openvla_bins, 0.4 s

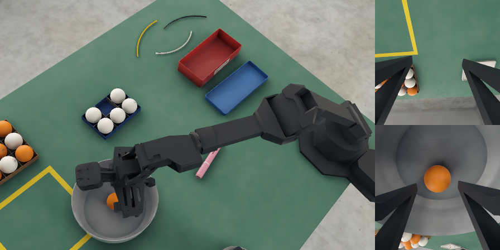R -161 162 934, -40 50 77, 20 87 -46, 54. L -455 209 725, -18 45 87, -76 49 -41, 66. Camera 1764, 16 -48 -86

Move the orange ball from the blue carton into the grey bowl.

149 97 76 127 126 129 208 128 128 128 128 128 128 255
